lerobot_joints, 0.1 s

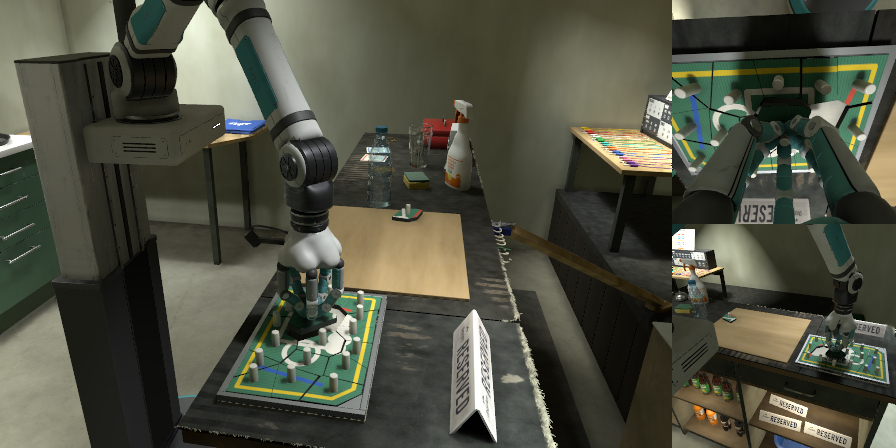R joints 41 48 94 0 37 -71, 488 -372 54, 0 0 -100, 87 50 0, 6, tips 0 -11 145, 11 -3 145, 7 9 145, -6 9 145, -10 -3 145. Torso joints 911. Base. Camera 614 -1094 505, -11 92 -38, 99 12 0
{"j1.pos": 41.0, "j2.pos": 48.3, "j3.pos": 94.3, "j4.pos": 0.2, "j5.pos": 37.4, "j6.pos": -71.2, "grip.pos": 4, "thumb_x.pos": 0.0, "thumb_y.pos": -10.6, "thumb_z.pos": 145.0, "index_x.pos": 10.8, "index_y.pos": -3.4, "index_z.pos": 144.7, "middle_x.pos": 7.0, "middle_y.pos": 9.3, "middle_z.pos": 145.2, "ring_x.pos": -6.2, "ring_y.pos": 9.1, "ring_z.pos": 145.0, "little_x.pos": -10.0, "little_y.pos": -3.1, "little_z.pos": 145.3, "t1.pos": 910.8, "forward.pos": 0.0, "left.pos": 0.0, "turn_left.pos": 0.0}

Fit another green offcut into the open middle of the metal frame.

{"j1.pos": 41.0, "j2.pos": 48.6, "j3.pos": 94.1, "j4.pos": 0.2, "j5.pos": 37.3, "j6.pos": -70.1, "grip.pos": 5, "thumb_x.pos": 0.0, "thumb_y.pos": 7.4, "thumb_z.pos": 133.0, "index_x.pos": -13.0, "index_y.pos": 4.5, "index_z.pos": 125.9, "middle_x.pos": -8.9, "middle_y.pos": -11.7, "middle_z.pos": 126.2, "ring_x.pos": 8.8, "ring_y.pos": -11.9, "ring_z.pos": 126.1, "little_x.pos": 15.0, "little_y.pos": 4.0, "little_z.pos": 126.3, "t1.pos": 910.8, "forward.pos": 0.0, "left.pos": 0.0, "turn_left.pos": 0.0}
